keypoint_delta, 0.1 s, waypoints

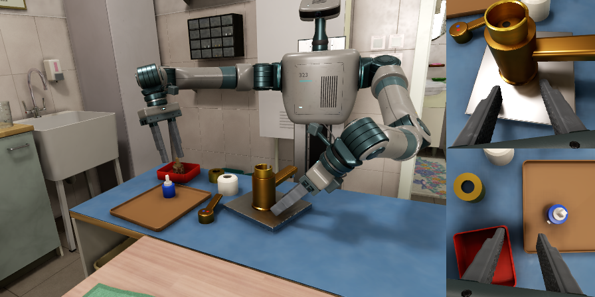R -180 299 915, 20 96 -18, -68 0 -73, 49. L 127 368 690, -57 73 38, 56 0 83, 57. Base. Camera 400, -2 30 96, 100 6 0

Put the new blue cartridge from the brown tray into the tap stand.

R505495428448507556517507521 L496515500508502504501502498 B501500500
